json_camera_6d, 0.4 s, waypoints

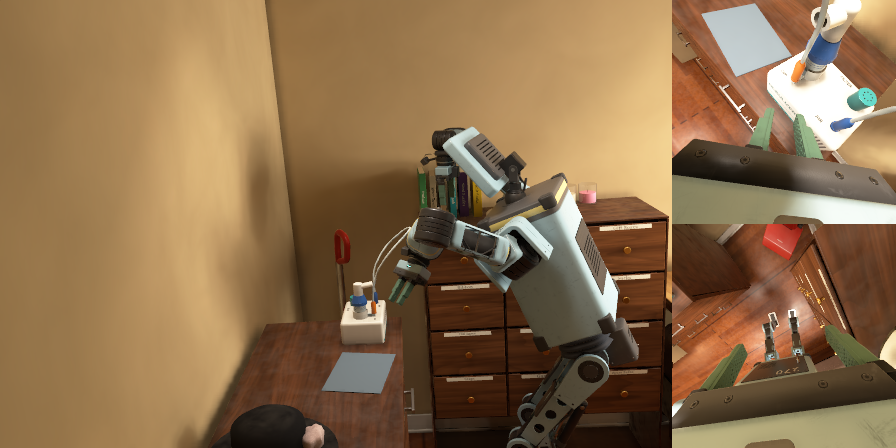R 401 -94 2258, 10 96 25, 42 -27 87, 110. L 188 233 1942, -51 84 -20, -56 -15 82, 29. Base. Camera 837, -10 -96 -25
{"right": {"position": [0.401, -0.094, 2.258], "rotation": [-0.901, -0.021, 0.434, 0.423, -0.268, 0.865], "gripper": 0.110}, "left": {"position": [0.188, 0.233, 1.942], "rotation": [-0.655, -0.526, -0.542, -0.557, -0.149, 0.817], "gripper": 0.029}, "base": [0.000, 0.000, 0.000]}

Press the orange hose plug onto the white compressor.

{"right": {"position": [0.401, -0.094, 2.258], "rotation": [-0.901, -0.022, 0.434, 0.423, -0.268, 0.865], "gripper": 0.110}, "left": {"position": [0.188, 0.233, 1.943], "rotation": [-0.655, -0.526, -0.542, -0.557, -0.149, 0.817], "gripper": 0.029}, "base": [-0.009, -0.011, 0.000]}
